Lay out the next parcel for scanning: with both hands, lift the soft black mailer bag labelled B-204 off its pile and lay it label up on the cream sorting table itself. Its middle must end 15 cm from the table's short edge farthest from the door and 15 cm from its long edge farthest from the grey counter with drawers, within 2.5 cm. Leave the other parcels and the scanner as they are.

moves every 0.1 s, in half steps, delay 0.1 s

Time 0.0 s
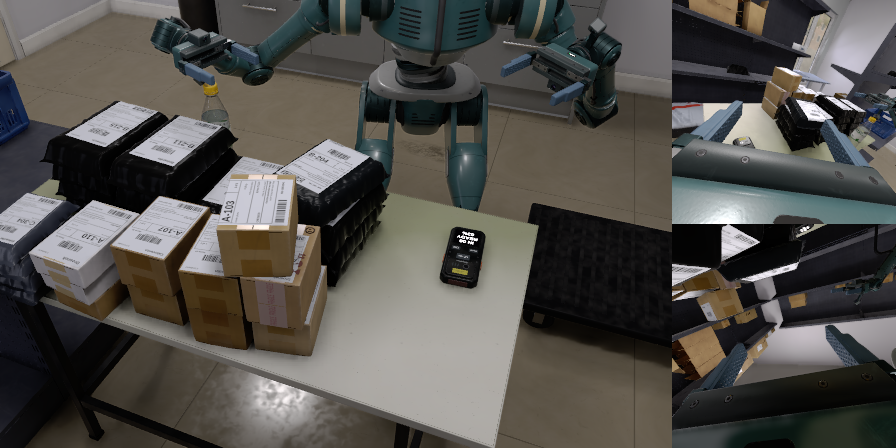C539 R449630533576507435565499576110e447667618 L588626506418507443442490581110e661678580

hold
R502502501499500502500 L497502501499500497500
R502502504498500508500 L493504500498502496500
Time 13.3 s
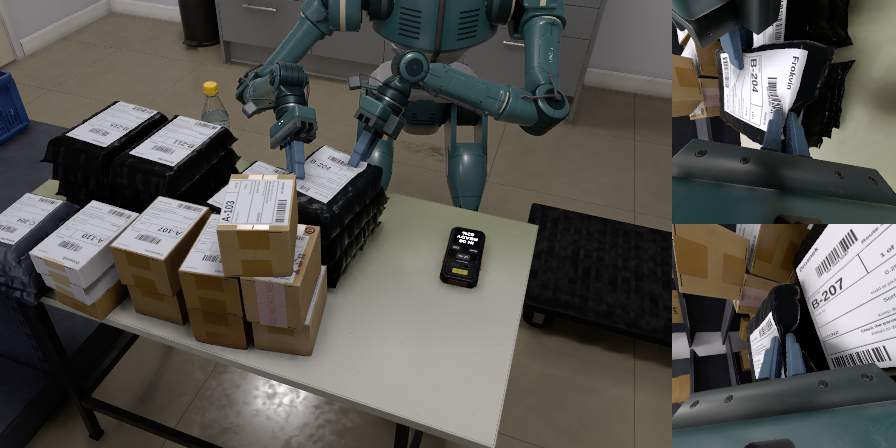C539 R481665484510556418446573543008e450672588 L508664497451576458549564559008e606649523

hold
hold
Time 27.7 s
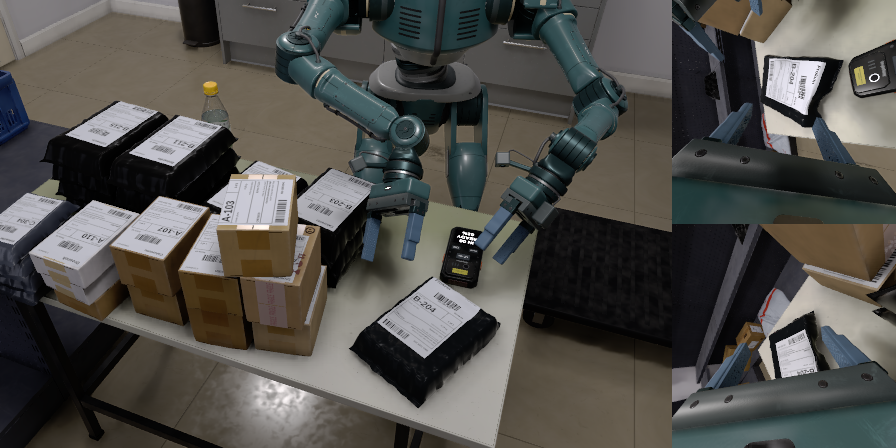C539 R521667432480562424448558562100e481621527 L563668437439568459553573542085e635644522

L500500500
hold
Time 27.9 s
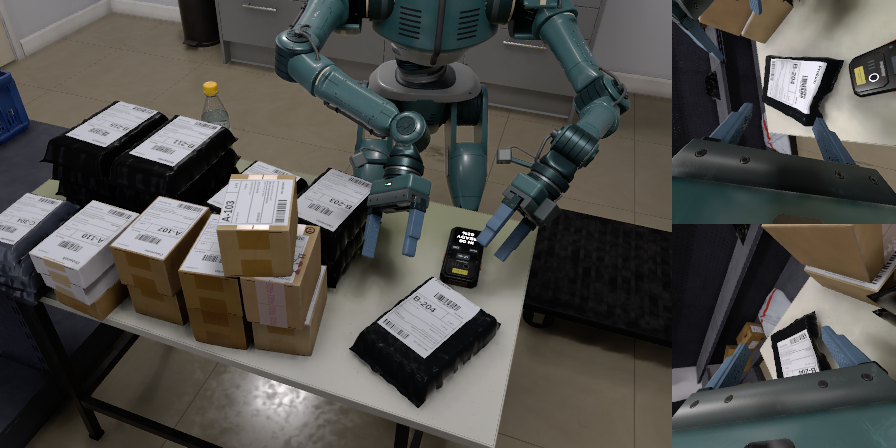C539 R521667432479562425448558563100e481621527 L563668437439568459553573542085e635644523

hold
hold
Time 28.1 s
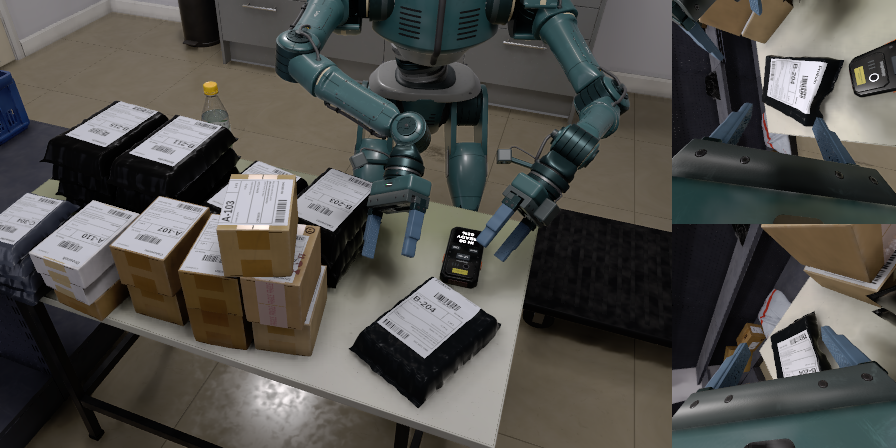C539 R521667432479562425448558563100e481621527 L563668437439568459553573542085e635644523

hold
hold
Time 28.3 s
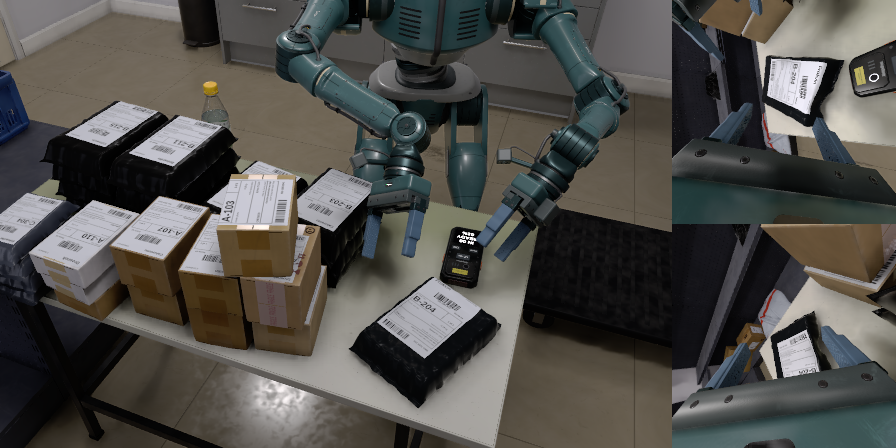C539 R521667432479562425448558563100e481621527 L563668437439568459553573542085e635644523

hold
hold
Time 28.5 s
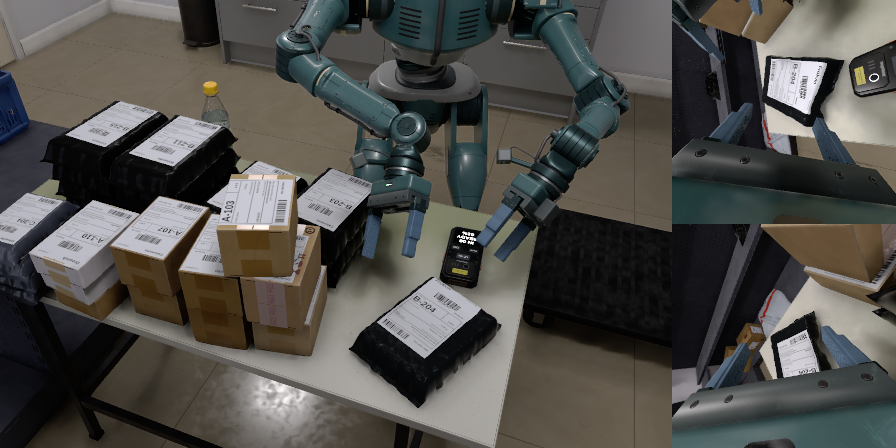C539 R521667432479562425448558562100e481621527 L563668437439568459553573542085e635644523

hold
hold
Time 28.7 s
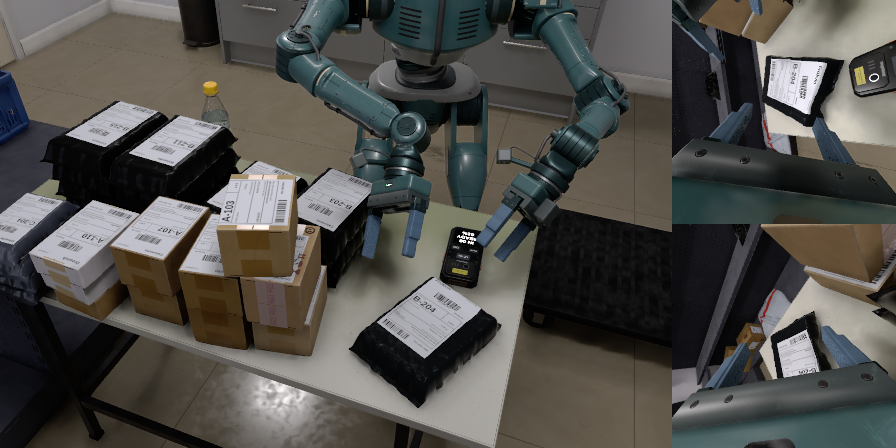C539 R521667432479562425448558562100e481621527 L563668437439568459553573542085e635644523

done
